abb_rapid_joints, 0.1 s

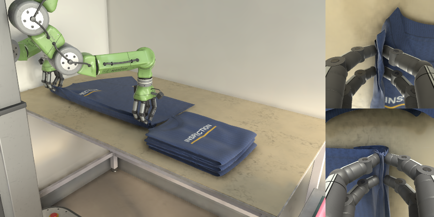R joints 21 -43 66 66 146 108 -55, 351 -299 42, 0 0 -100, -100 0 0, 3, tips 18 -6 147, 18 14 146, -18 12 146, -18 -8 146. L joints 21 -32 44 83 141 117 -60, 351 299 43, 0 -1 -100, 100 0 0, 2, tips 18 8 146, 18 -11 146, -18 -11 146, -18 8 147. Torso joints 815. Base. Camera -619 -1100 631, 74 54 -40, 60 -80 2
T_ROB_R: MoveAbsJ [20.6,-42.8,65.5,66.0,145.5,107.8,-54.9], vmax, fine, tool0;
T_ROB_R: g_MoveTo 3.3;
T_ROB_R: Set_thumb [18.2,-5.8,146.5];
T_ROB_R: Set_index [18.4,13.6,145.7];
T_ROB_R: Set_middle [-18.4,12.0,146.0];
T_ROB_R: Set_ring [-18.4,-7.7,146.4];
T_ROB_L: MoveAbsJ [20.8,-32.2,44.4,83.0,141.1,117.1,-59.9], vmax, fine, tool0;
T_ROB_L: g_MoveTo 2.4;
T_ROB_L: Set_thumb [18.4,7.6,146.0];
T_ROB_L: Set_index [18.4,-10.8,145.9];
T_ROB_L: Set_middle [-18.4,-10.6,146.3];
T_ROB_L: Set_ring [-18.4,8.1,146.8];
Set_torso [814.8];
Set_base [0.0,0.0,0.0];

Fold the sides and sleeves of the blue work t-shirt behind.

T_ROB_R: MoveAbsJ [20.3,-42.2,66.1,65.7,145.0,108.9,-55.0], vmax, fine, tool0;
T_ROB_R: g_MoveTo 0.0;
T_ROB_R: Set_thumb [18.3,19.0,131.8];
T_ROB_R: Set_index [18.4,-19.9,126.4];
T_ROB_R: Set_middle [-18.4,-22.2,125.2];
T_ROB_R: Set_ring [-18.4,26.3,124.4];
T_ROB_L: MoveAbsJ [20.5,-31.7,45.0,82.7,140.5,118.1,-60.2], vmax, fine, tool0;
T_ROB_L: g_MoveTo 0.0;
T_ROB_L: Set_thumb [18.3,-16.3,131.6];
T_ROB_L: Set_index [18.4,22.9,124.9];
T_ROB_L: Set_middle [-18.4,23.5,124.8];
T_ROB_L: Set_ring [-18.4,-28.2,123.2];
Set_base [-0.1,0.0,0.0];
